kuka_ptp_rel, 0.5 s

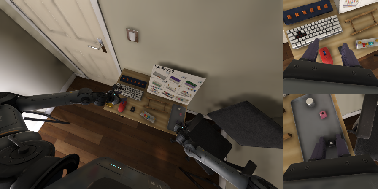R joints 30 52 -99 98 21 -50 -94, 391 -274 23, 60 -8 -79, -13 -99 0, 30. L joints 31 74 -71 125 -21 -32 -104, 405 250 201, 51 -29 -81, -50 -87 0, 60. Torso joints 635. Base. Camera 213 19 902, 34 12 -93, 34 -94 0

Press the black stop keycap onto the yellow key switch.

R: PTP_REL {A1 0.88, A2 2.22, A3 0.19, A4 3.37, A5 -0.82, A6 -0.57, A7 -0.88}
R: GRIP(0.2)
L: PTP_REL {A1 0.00, A2 -0.15, A3 -0.01, A4 -0.04, A5 0.01, A6 -0.08, A7 -0.01}
